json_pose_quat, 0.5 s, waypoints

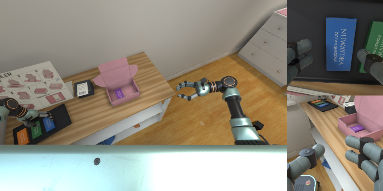R 450 -205 245, 0 96 -29, 100 0 0, 28, tips 0 -23 145, 12 22 146, -12 22 147. L 328 651 74, 0 0 -100, -59 80 0, 63, tips 0 40 146, 12 -40 147, -12 -40 147. Base. Head 0 60. Camera 119 2 770, 50 0 -86, 0 -100 0
{"right": {"position": [0.450, -0.205, 0.245], "rotation": [0.421, -0.568, -0.567, -0.423], "gripper": 0.028, "thumb": [0.000, -0.023, 0.145], "index": [0.012, 0.022, 0.146], "middle": [-0.012, 0.022, 0.147]}, "left": {"position": [0.328, 0.651, 0.074], "rotation": [0.003, 0.313, -0.950, 0.002], "gripper": 0.063, "thumb": [0.000, 0.040, 0.146], "index": [0.012, -0.040, 0.147], "middle": [-0.012, -0.040, 0.147]}, "base": [0.000, 0.000, 0.000], "head": [0.001, 1.042]}

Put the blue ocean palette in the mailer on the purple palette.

{"right": {"middle": [-0.012, 0.021, 0.147]}, "left": {"position": [0.327, 0.657, 0.067], "rotation": [0.002, 0.316, -0.949, -0.002], "thumb": [0.000, 0.040, 0.145]}}
